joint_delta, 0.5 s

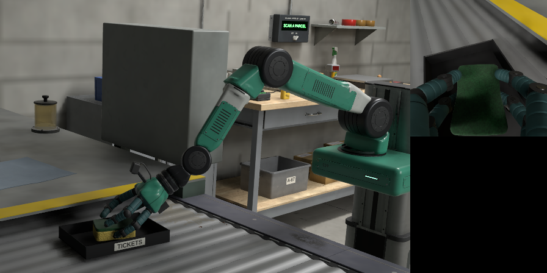R joints 12 63 83 31 -22 69, 794 -199 42, 73 -34 -59, -42 -91 0, 45, tips 18 -31 147, 18 30 147, -18 31 146, -18 -31 146. Torso joints 838. Camera 1582 950 552, -67 -71 -20, -73 68 5

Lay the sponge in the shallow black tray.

R500507497494496507501t500500500i500500500m500494499r500507499
